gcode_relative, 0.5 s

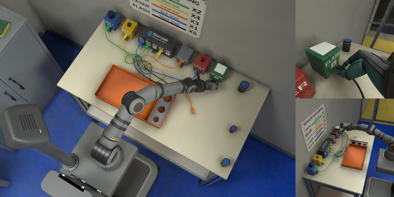R 677 -274 43, 61 8 -79, 12 -99 0, 4, tips 16 28 104, 13 51 105, 5 38 53. Base. Camera -41 -344 1619, 28 20 -94, 50 -87 -3

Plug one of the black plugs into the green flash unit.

G91 G1 X3.3 Y-2.4 Z0.2 A0.1 B1.1 C2.4 S0.0
M100 (thumb) -1.1 -0.2 0.0
